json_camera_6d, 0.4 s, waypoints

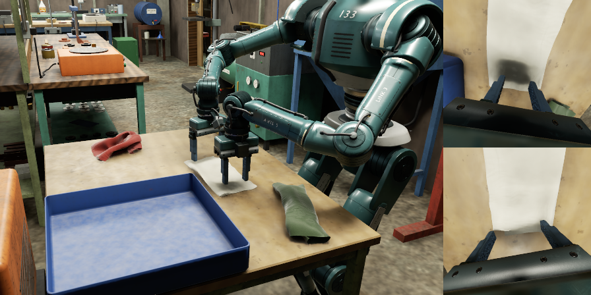R -43 18 1278, -1 93 37, -81 21 -55, 94. L 38 83 1104, -2 93 36, 92 -13 37, 50. Base. Camera 518, 2 -93 -37
{"right": {"position": [-0.043, 0.018, 1.278], "rotation": [0.591, 0.308, -0.746, -0.807, 0.212, -0.552], "gripper": 0.094}, "left": {"position": [0.038, 0.083, 1.104], "rotation": [-0.391, -0.342, 0.854, 0.920, -0.129, 0.370], "gripper": 0.050}, "base": [0.000, 0.000, 0.000]}

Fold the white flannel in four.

{"right": {"position": [-0.043, 0.018, 1.277], "rotation": [0.588, 0.316, -0.744, -0.809, 0.215, -0.548], "gripper": 0.087}, "left": {"position": [0.038, 0.083, 1.104], "rotation": [-0.391, -0.354, 0.850, 0.920, -0.128, 0.370], "gripper": 0.050}, "base": [0.000, 0.000, 0.000]}
